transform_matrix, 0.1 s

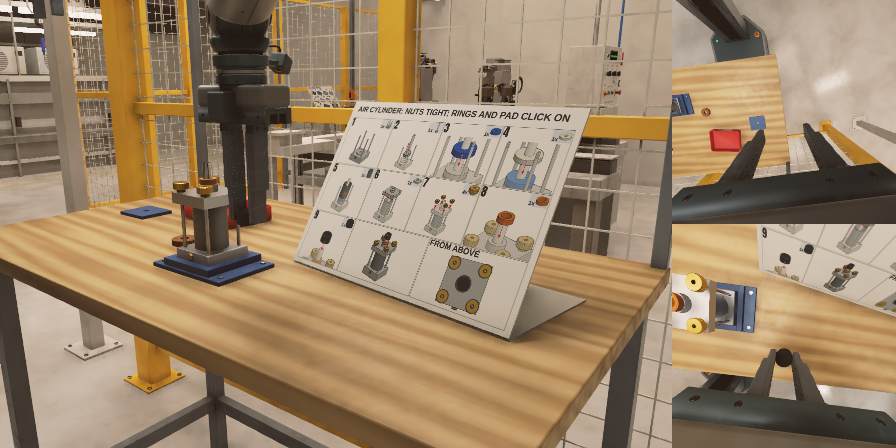R 411 -398 971, 0 0 -100, -3 -100 0, 29. L 561 382 1296, -1 0 -100, -1 100 0, 70. Base. Camera -100 -953 1140, 76 60 -24, 62 -79 -1
right matrix: 1.000 -0.030 -0.003 0.411 -0.030 -1.000 -0.003 -0.398 -0.003 0.003 -1.000 0.971; gripper: 0.029
left matrix: -1.000 -0.007 -0.006 0.561 -0.007 1.000 -0.004 0.382 0.006 -0.004 -1.000 1.296; gripper: 0.070
base: 0.000 0.000 0.000

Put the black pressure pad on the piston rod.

right matrix: 1.000 -0.029 -0.005 0.435 -0.029 -1.000 -0.003 -0.345 -0.005 0.003 -1.000 1.013; gripper: 0.019
left matrix: -1.000 -0.007 -0.005 0.560 -0.007 1.000 -0.004 0.382 0.005 -0.004 -1.000 1.296
